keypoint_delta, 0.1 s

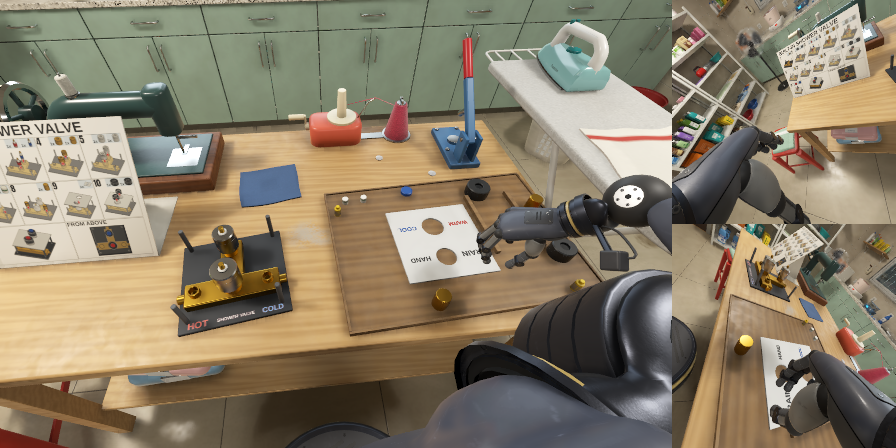R 317 506 335, -1 100 0, -90 -1 43, 26, tips 15 27 124, 23 67 126, 6 67 125, -10 40 66, -21 39 59. L -524 280 -102, 0 100 0, 65 0 -76, 96, tips 15 12 123, 21 -106 124, 4 -106 125, -13 -107 122, -28 -104 102. Base. Head -30 50. Camera 593, 0 77 64, 100 0 0

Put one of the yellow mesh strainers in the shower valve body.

R554506495501500490499500505t499500500i500500500m500500500r500500500l500500500 L500500500t500500500 B500500500
